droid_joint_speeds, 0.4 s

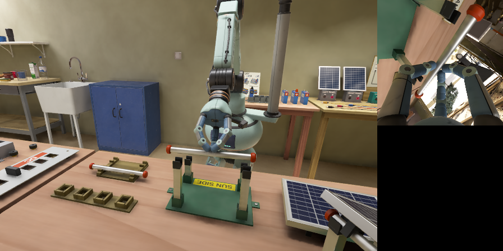R joints -18 20 116 2 -16 -5, 575 197 192, 73 26 -63, 59 20 78, 10, tips 0 -18 146, 8 8 143, -8 8 143. Torso joints 254. Base. Camera 1002 410 416, -79 -52 -32, -56 83 1

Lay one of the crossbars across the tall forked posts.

[-0.02, 0.07, 0.00, 0.02, -0.08, -0.01, 1.00, 0.000, 0.000, 0.000, 0.000, 0.000, 0.000, 0.000, 0.000, 0.000, 0.000, 0.000, 0.000, 0.000]
